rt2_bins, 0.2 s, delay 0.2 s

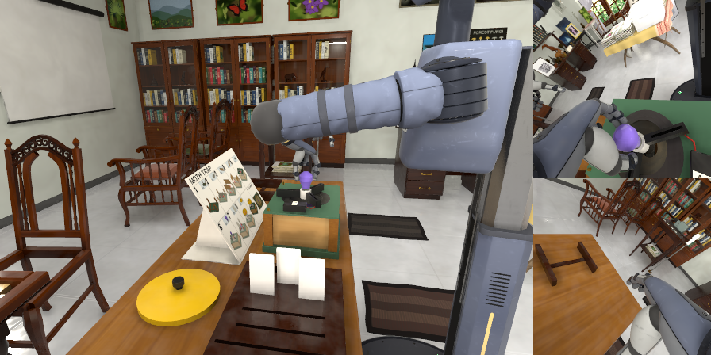R 420 -414 241, 4 3 -100, 63 -78 0, 96, tips 14 -27 114, 21 121 115, 4 122 115, -12 122 112, -28 115 94. L 413 -96 192, 0 1 -100, 64 77 1, 51, tips 15 -14 125, 24 -79 126, 6 -80 126, -10 -41 66, -21 -40 59. Base. Camera 167 881 501, 35 -89 -30, -93 -36 -2

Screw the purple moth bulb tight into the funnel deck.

0 128 128 128 128 128 128 0 128 128 128 128 128 128 128 128 128 128 128 128 128 128 128 128 128 127 128 127 181 119 128 128 128 128 128 128 128 128 128 128 128 128 128 128 128 128 128 128
